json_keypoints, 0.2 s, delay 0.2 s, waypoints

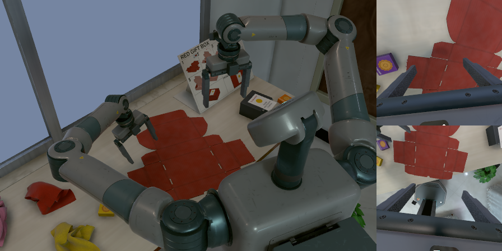R 516 -81 416, 0 0 -100, 0 -100 0, 128. L 697 177 97, -4 -28 -96, 40 -88 24, 128. Base. Camera -373 413 1233, 68 -28 -68, -38 -93 0
{"right": {"points": [516.4, -81.1, 535.8, 516.2, -7.2, 415.6, 516.1, -155.2, 415.9]}, "left": {"points": [701.8, 211.3, 211.7, 726.4, 112.0, 114.7, 666.8, 242.6, 78.7]}, "base": [0.0, 0.0, 0.000]}

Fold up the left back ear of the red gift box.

{"right": {"points": [516.6, -80.8, 535.4, 516.5, -6.9, 415.4, 516.3, -154.9, 415.5]}, "left": {"points": [711.7, 205.4, 204.7, 718.5, 120.9, 92.1, 700.1, 267.1, 78.4]}, "base": [-0.4, -0.1, 0.001]}
